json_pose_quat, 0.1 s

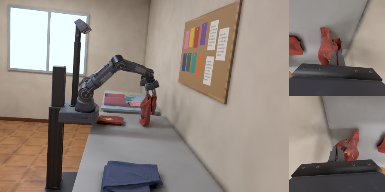R 640 -99 320, 42 29 -86, -91 13 -40, 4. L 667 256 287, 21 -36 -91, 97 -4 23, 3. Base. Camera 33 -2076 642, 25 95 -16, 97 -24 10
{"right": {"position": [0.640, -0.099, 0.320], "rotation": [0.262, -0.659, 0.704, -0.039], "gripper": 0.004}, "left": {"position": [0.667, 0.256, 0.287], "rotation": [0.206, 0.718, 0.663, -0.047], "gripper": 0.003}, "base": [0.000, 0.000, 0.000]}

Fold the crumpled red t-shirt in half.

{"right": {"position": [0.637, -0.104, 0.347], "rotation": [0.274, -0.659, 0.698, -0.055], "gripper": 0.000}, "left": {"position": [0.669, 0.256, 0.318], "rotation": [0.223, 0.748, 0.625, -0.035], "gripper": 0.000}}
